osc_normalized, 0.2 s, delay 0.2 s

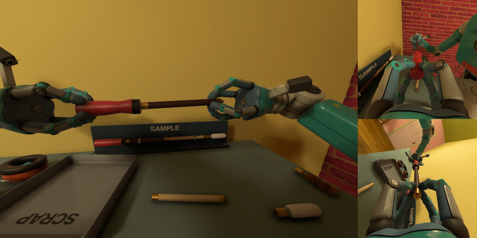R 411 -120 1065, 0 100 0, 92 0 38, 9, tips 0 -13 118, 12 0 117, 0 10 116, -10 0 117. L 411 126 1059, 0 -100 3, -65 2 76, 21, tips 0 14 121, 15 0 121, 0 -20 122, -18 0 122. Base. Camera 169 -14 1092, 96 -14 -24, -15 -99 0

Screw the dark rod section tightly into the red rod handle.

[0.001, 0.003, 0.001, 0.000, 0.000, 0.000, 0.40, 0.000, 0.000, 0.000, 0.001, 0.000, 0.002, 0.000, 0.003, 0.002, -0.005, 0.000, 0.003, 0.000, 0.000, 0.000, 0.000, 0.000, 0.000, 0.91, 0.000, 0.000, 0.000, 0.000, 0.000, 0.000, 0.000, 0.000, 0.000, 0.000, 0.000, 0.000, 0.000, 0.000, 0.000]
